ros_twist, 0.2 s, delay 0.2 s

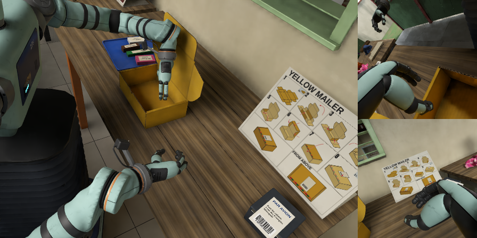R 477 -236 223, 23 88 -42, 97 -26 0, 26, tips 13 20 104, 18 58 105, 4 59 105. L 484 102 144, -1 6 -100, -1 100 6, 44, tips 12 -12 105, 17 -68 105, 4 -68 105. Base. Camera 386 -657 776, 16 69 -70, 99 -11 12

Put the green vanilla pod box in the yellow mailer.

right_twist: {linear: {x: 0.002, y: -0.003, z: -0.002}, angular: {x: 0.00, y: 0.00, z: 0.00}}
right_gripper: {position: 0.026}
right_thumb: {thumb_x: 0.000, thumb_y: 0.000, thumb_z: 0.000}
right_index: {index_x: 0.000, index_y: 0.000, index_z: 0.000}
right_middle: {middle_x: 0.000, middle_y: 0.000, middle_z: 0.000}
left_twist: {linear: {x: -0.017, y: 0.060, z: -0.002}, angular: {x: -0.02, y: -0.02, z: 0.07}}
left_gripper: {position: 0.044}
left_thumb: {thumb_x: 0.000, thumb_y: 0.000, thumb_z: 0.000}
left_index: {index_x: 0.000, index_y: 0.005, index_z: 0.000}
left_middle: {middle_x: 0.000, middle_y: 0.000, middle_z: 0.000}
cmd_vel: {linear: {x: 0.000, y: 0.000}, angular: {z: 0.00}}
